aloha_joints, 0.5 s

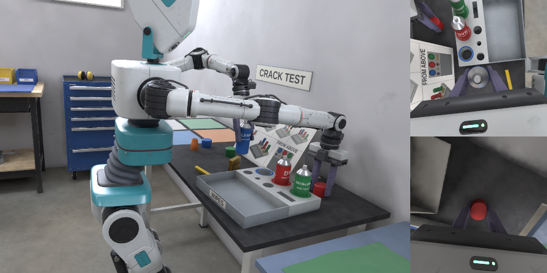R joints 88 21 -102 30 -80 82 -8, 643 -307 19, 0 0 -100, 29 -96 0, 45. L joints 110 10 -100 93 -70 65 0, 422 -93 160, 5 -30 -95, -98 -17 0, 51. Torso joints 358. Base. Camera -148 -1114 489, 35 89 -28, 94 -35 8
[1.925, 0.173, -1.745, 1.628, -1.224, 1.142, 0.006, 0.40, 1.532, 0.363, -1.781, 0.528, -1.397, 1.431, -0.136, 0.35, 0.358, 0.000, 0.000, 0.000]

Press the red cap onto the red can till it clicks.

[1.865, -0.106, -1.762, 1.184, -1.224, 1.170, 0.043, 0.36, 1.532, 0.363, -1.781, 0.528, -1.396, 1.431, -0.136, 0.31, 0.358, 0.000, 0.000, 0.000]
